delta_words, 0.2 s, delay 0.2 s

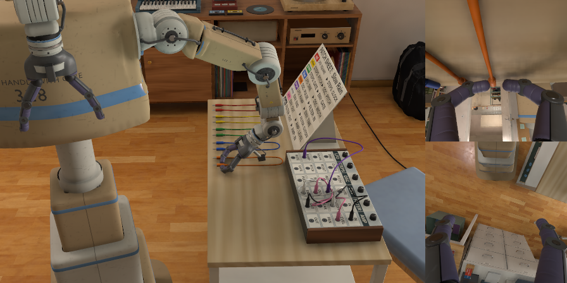R -309 493 807, 0 100 0, 96 0 28, 126, tips 0 -74 146, 0 74 147. L 11 986 1289, -71 70 0, 1 0 -100, 17, tips 0 17 130, 0 -16 131. Base. Camera 1732, -1 57 82, 100 2 0

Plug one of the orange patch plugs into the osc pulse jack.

R right 0 tipaway 0 L down 5 near 5 tipaway 0t500501500i500501500 B500500500
